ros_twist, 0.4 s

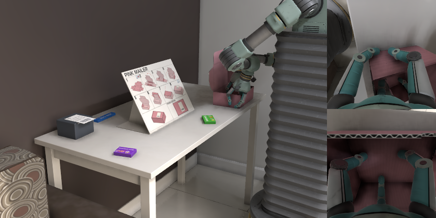R 462 -86 778, 1 1 -100, 37 93 2, 80, tips 0 -44 147, 45 23 147, -42 24 147. L 398 62 783, 30 5 -95, 74 61 27, 39, tips 0 26 147, 15 -5 150, -36 -20 147. Base. Camera -510 1855 1373, 59 -75 -30, -79 -61 0

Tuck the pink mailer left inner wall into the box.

right_twist: {linear: {x: 0.000, y: 0.001, z: 0.000}, angular: {x: 0.00, y: 0.00, z: 0.00}}
right_gripper: {position: 0.082}
right_thumb: {thumb_x: 0.000, thumb_y: 0.000, thumb_z: 0.000}
right_index: {index_x: -0.014, index_y: -0.003, index_z: -0.002}
right_middle: {middle_x: 0.009, middle_y: -0.002, middle_z: -0.002}
left_twist: {linear: {x: 0.000, y: 0.001, z: 0.000}, angular: {x: 0.00, y: 0.00, z: 0.00}}
left_gripper: {position: 0.003}
left_thumb: {thumb_x: 0.000, thumb_y: -0.073, thumb_z: -0.037}
left_index: {index_x: -0.077, index_y: 0.045, index_z: -0.077}
left_middle: {middle_x: 0.087, middle_y: 0.050, middle_z: -0.046}
cmd_vel: {linear: {x: 0.000, y: 0.000}, angular: {z: 0.000}}
